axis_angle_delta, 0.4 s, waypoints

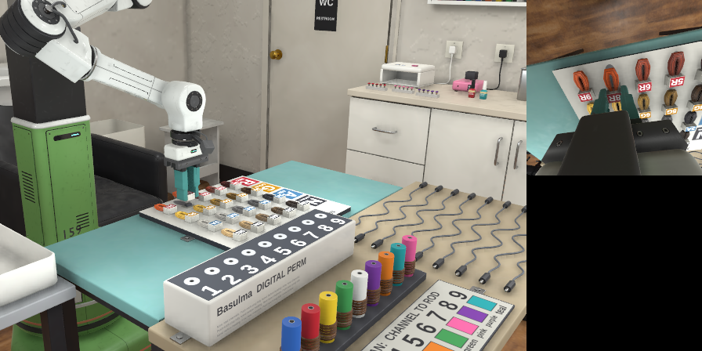R 586 -52 44, 1 0 -100, 0 100 0, 24. Base. Camera 1502 -888 494, -60 73 -31, 77 64 2

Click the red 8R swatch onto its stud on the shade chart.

position: 0.1 -0.1 -0.3; rotation: -0.15 0.42 0.90 0.4; gripper: 0.0
base: 0.0 0.0 0.0
